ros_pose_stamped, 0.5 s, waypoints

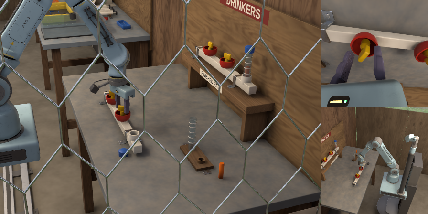R 486 -31 91, 1 0 -100, -34 94 -1, 44. Base. Camera 151 -1421 787, 30 84 -44, 94 -33 1
pose: {position: {x: 0.4857, y: -0.0311, z: 0.0915}, orientation: {x: -0.175, y: 0.985, z: -0.003, w: 0.004}}
gripper: {position: 0.0439}
base: {forward: 0.0000, left: 0.0000, turn_left: 0.000}

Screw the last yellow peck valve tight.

pose: {position: {x: 0.4724, y: -0.0483, z: 0.0913}, orientation: {x: -0.654, y: 0.757, z: -0.004, w: 0.002}}
base: {forward: 0.0000, left: 0.0006, turn_left: 0.000}
